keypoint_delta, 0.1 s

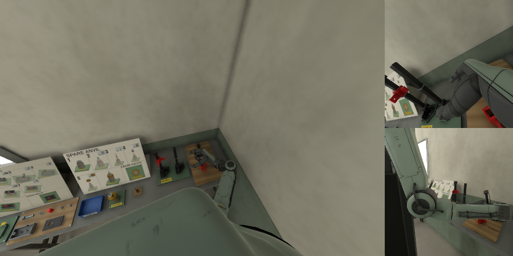R -8 784 421, -93 34 -13, -11 6 99, 54, tips 19 4 149, 19 102 150, 8 52 89, -14 49 80. Base. Head 67 48. Camera 901, 0 74 67, 100 0 0

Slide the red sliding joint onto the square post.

R511493494505527524514526496t500511500i500489500m500500500r500500500 B500500500
